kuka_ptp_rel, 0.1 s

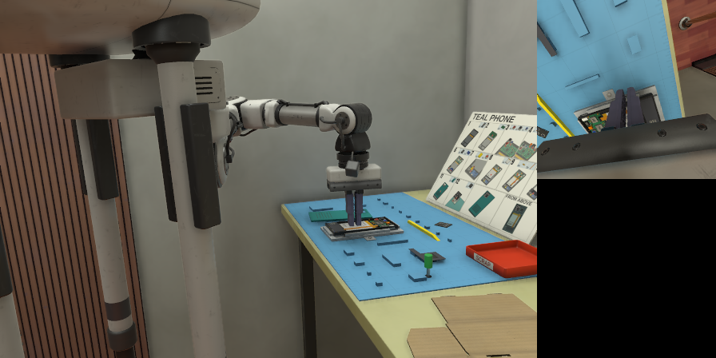R joints -43 100 85 135 -100 -87 42, 544 -145 54, 0 0 -100, -71 70 0, 5. Torso joints 599. Base. Camera -228 -652 346, 69 69 -20, 70 -72 -6

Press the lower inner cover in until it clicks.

PTP_REL {A1 -2.99, A2 -0.22, A3 -0.08, A4 -0.05, A5 0.11, A6 -0.22, A7 1.11}
GRIP(7.4)
SET_torso({t1 -0.8})
